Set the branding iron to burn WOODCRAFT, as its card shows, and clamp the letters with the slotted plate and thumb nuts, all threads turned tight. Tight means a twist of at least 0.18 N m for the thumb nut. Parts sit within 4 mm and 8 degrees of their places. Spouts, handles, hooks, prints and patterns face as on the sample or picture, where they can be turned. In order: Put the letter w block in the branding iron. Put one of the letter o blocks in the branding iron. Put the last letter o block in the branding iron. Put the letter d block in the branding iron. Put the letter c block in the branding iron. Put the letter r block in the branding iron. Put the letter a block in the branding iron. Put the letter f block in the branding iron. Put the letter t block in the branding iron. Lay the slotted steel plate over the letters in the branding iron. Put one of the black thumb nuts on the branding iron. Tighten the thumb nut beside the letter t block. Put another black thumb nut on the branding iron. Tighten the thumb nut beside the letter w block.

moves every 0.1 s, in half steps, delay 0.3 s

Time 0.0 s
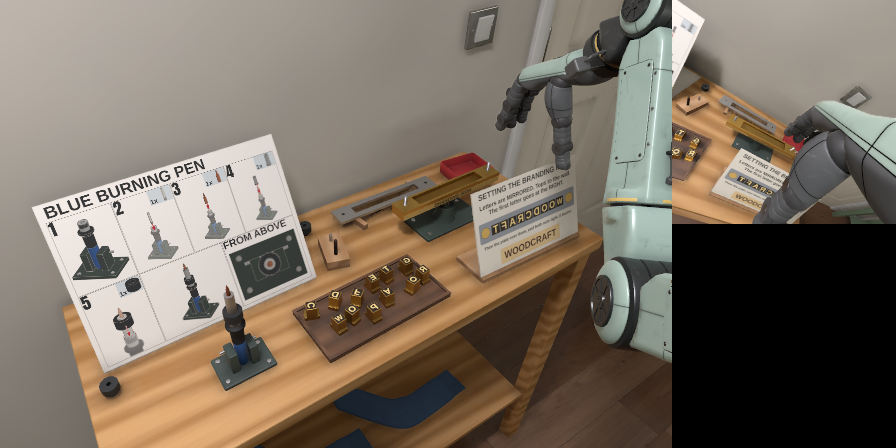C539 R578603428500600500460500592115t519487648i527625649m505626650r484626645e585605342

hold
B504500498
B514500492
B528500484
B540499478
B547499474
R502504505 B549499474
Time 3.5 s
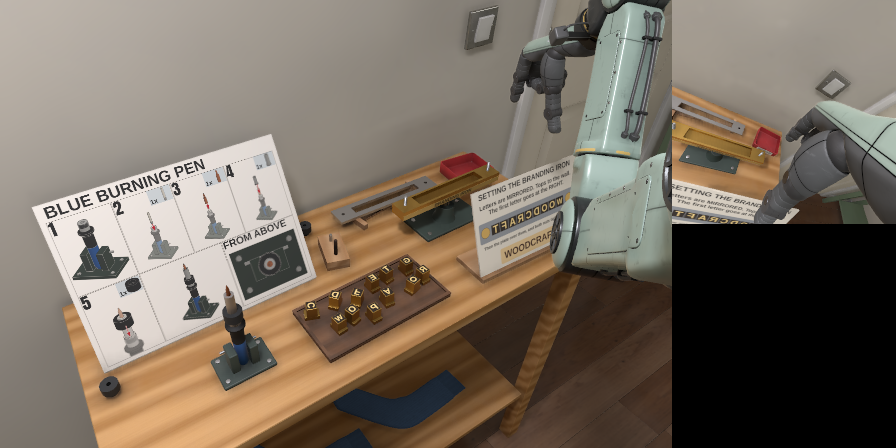C539 R586605455500600500474500596069t520495649i520615650m508553590r487548580e582610371

R437530428497508501500t500503498i500491500
R436532430499514502500t500506500i500490501
R436534430499518502500t500509500i500489500
R438534430498520499500t500510500i500489500
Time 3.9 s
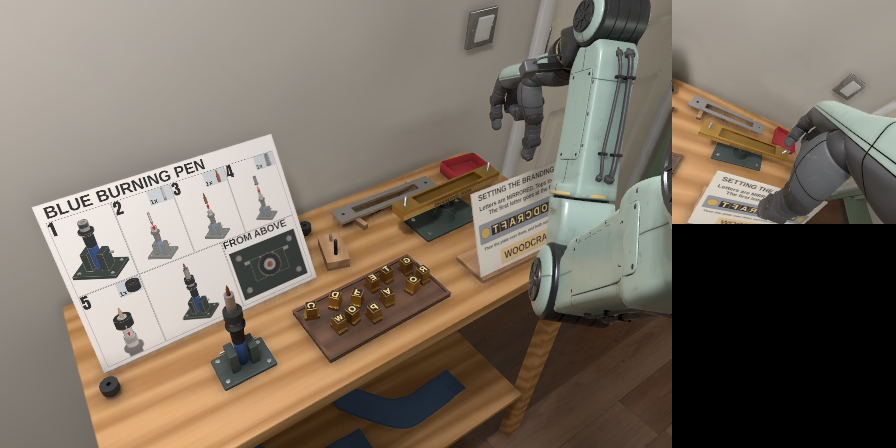C539 R572611440500600500477500597055t520503649i520602650m508553590r487548580e574621359

R438536430498522499500t500511500i500489500
R439538433497522501500t500511500i500490500
R439542433497522501500t500511500i500496500
R441544434500522500500t500510500i500496500
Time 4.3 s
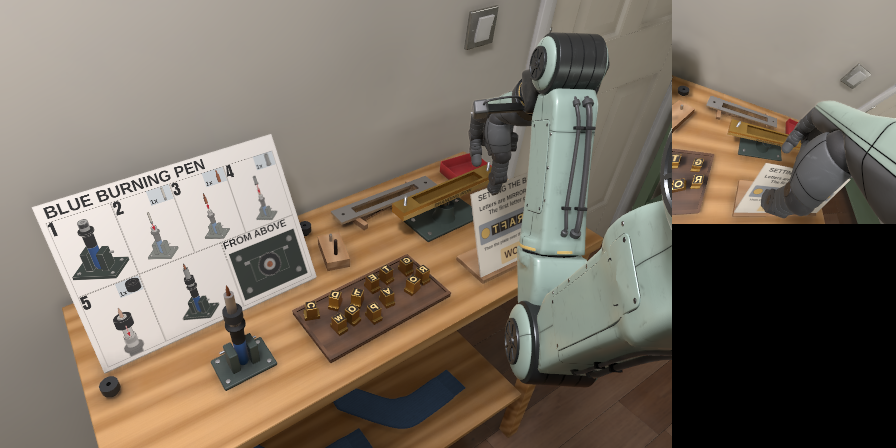C539 R556620422500600501494500600034t520517649i520587650m508553589r487548580e564630343

R444548437500522500500t500502500i500499500
R447554441499520502500t501508498i502487497m500500498r500500498
R455558448499518502500t500501500i500499500m499500500r499500500
R466558462500516500500t499503500r500500501
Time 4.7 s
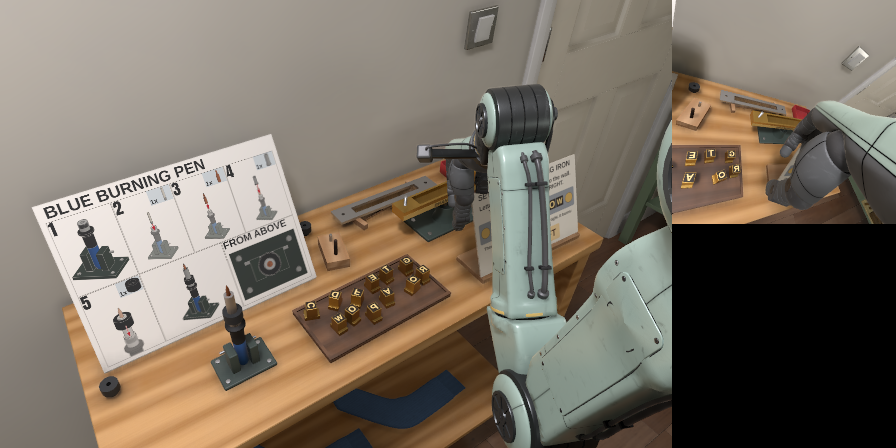C539 R545629410500600501510499600022t520526649i520582650m508553589r487548580e559636323

R481548479498512499500t500505500i500498500r500500501
R491534492497508501500t500499500i500502500
R496516498499504502500t500501500i499502500
R500504500
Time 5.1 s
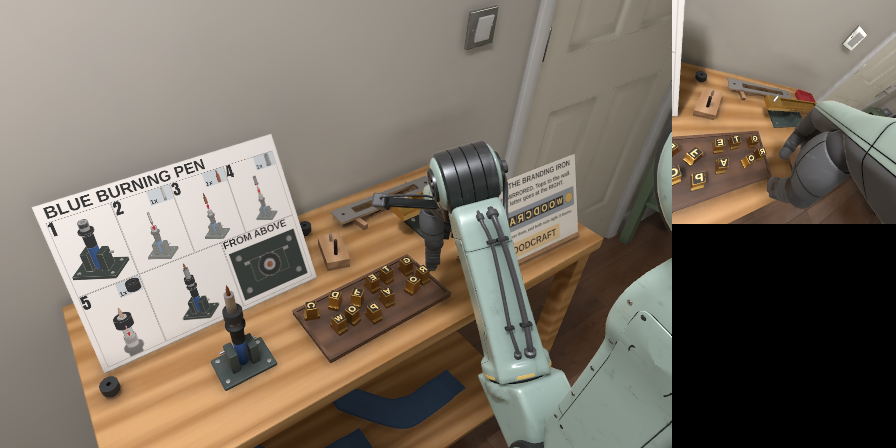C539 R537641401501600500522499598016t520530648i521579650m507553589r486548580e561638309

hold
hold
hold
R500502500e502494494
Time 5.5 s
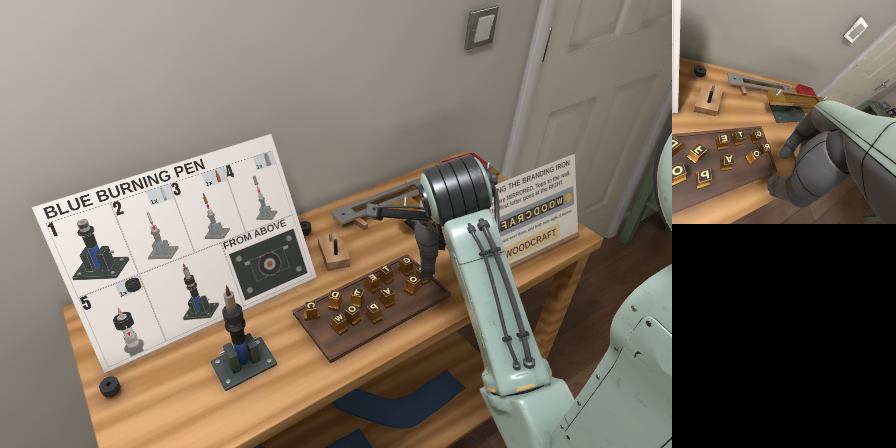C539 R537643400500600500524500597016t520531648i520580650m507553589r486548580e561638307

Re505484487
Re508474482
Re509468480
Re509466480
R500500500e509468480
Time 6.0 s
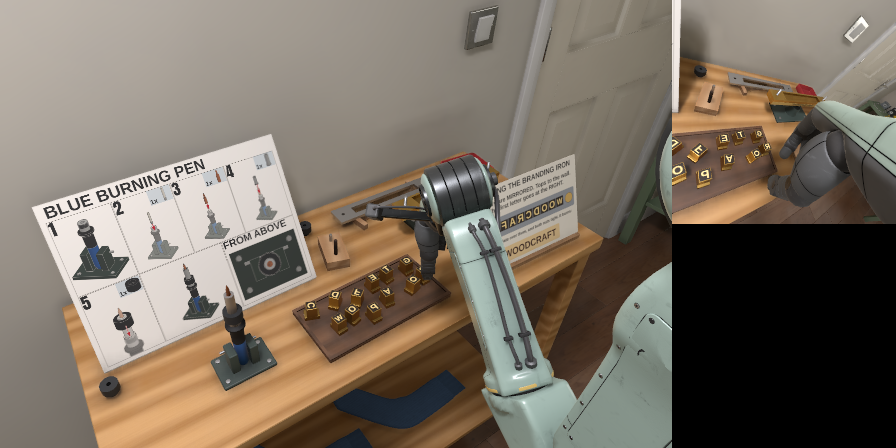C539 R537643401500600500524500597016t520531648i520580650m507553589r486548580e562635305

Re507472483
R500498500
Re502492494
R500500500
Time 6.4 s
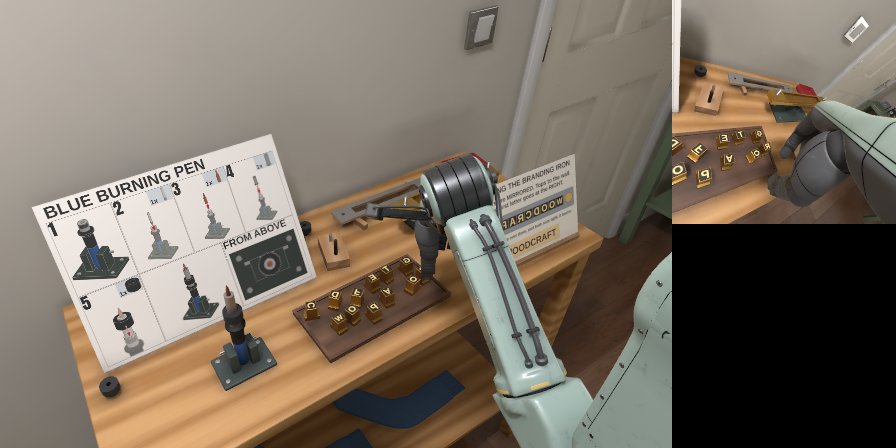C539 R537643400500600500524500597016t520531648i520580650m507553589r486548580e564628301

hold
hold
hold
R484506496500498500500
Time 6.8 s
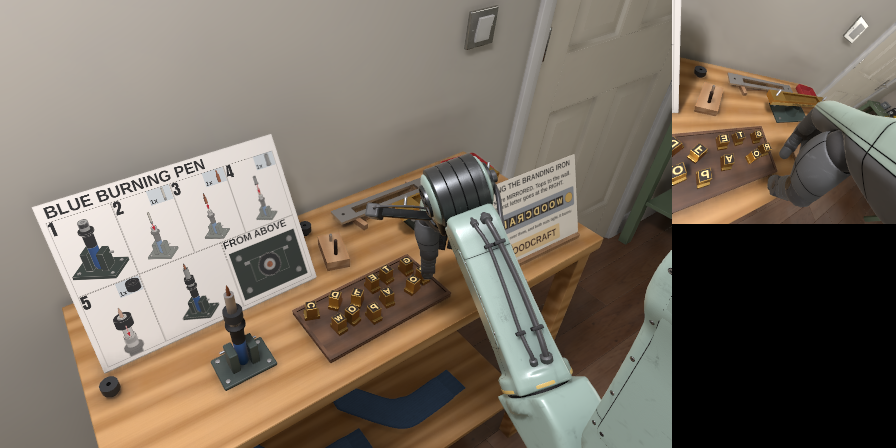C539 R537643400500600500524500597016t520531648i520580650m507553589r486548580e564627301

R469514491500494500500
R461518490500484500500i501501500
R457520488500474500500
R455522489500466500500i500501500
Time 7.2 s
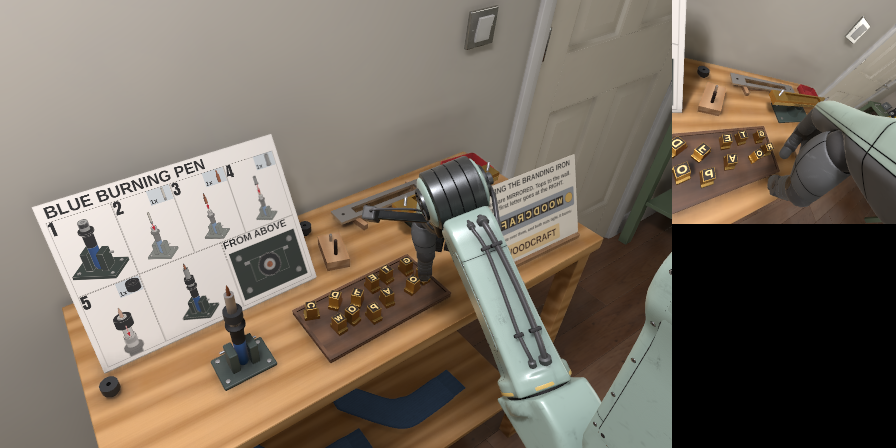C539 R534644400500600500522500598016t520531648i520580650m507553589r486548580e564627300

R453524489500464500500
R452524486499464502500i499500500
R452522486501464503500
R453522489501464503500
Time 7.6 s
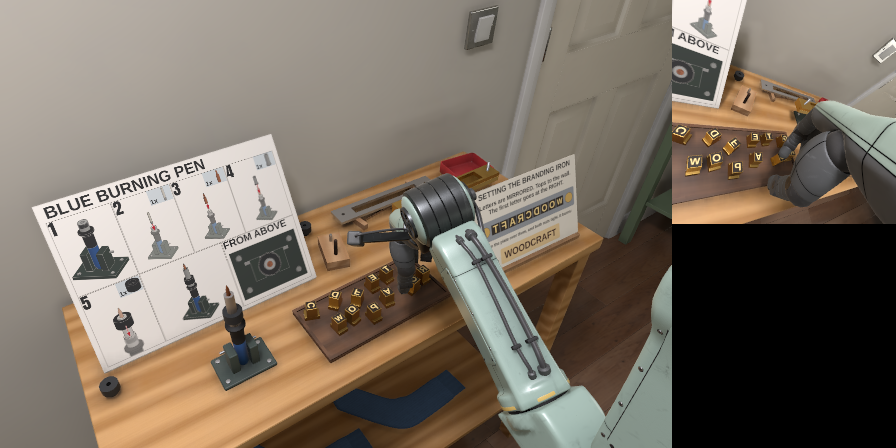C539 R524649397501600500498500600016t520531648i521581650m507553589r486548580e566627298

R451524488500464500500
R451524488500464500500
R453522489499464502500
R455520488499466502500
